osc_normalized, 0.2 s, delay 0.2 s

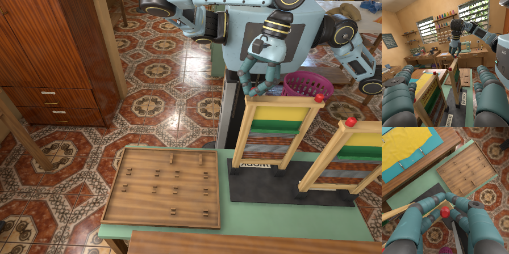R 410 -107 1201, 28 -20 -94, -57 -82 0, 0, tips 18 -7 131, 19 7 130, -19 16 131, -19 -17 131. L 315 324 1295, 35 -93 -7, -92 -33 -22, 112, tips 19 66 131, 19 -66 131, -19 -66 131, -19 66 131. Base. Camera 890 -250 1556, -69 -2 -73, -4 100 1

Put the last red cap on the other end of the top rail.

[0.004, -0.002, -0.025, 0.000, 0.000, 0.000, 1.00, 0.000, 0.000, 0.000, 0.000, 0.000, 0.000, 0.000, 0.000, 0.000, 0.000, 0.000, 0.000, 0.000, 0.000, 0.000, 0.000, 0.000, 0.000, -1.00, 0.000, 0.000, 0.000, 0.000, 0.000, 0.000, 0.000, 0.000, 0.000, 0.000, 0.000, 0.000, 0.000, 0.000, 0.000]
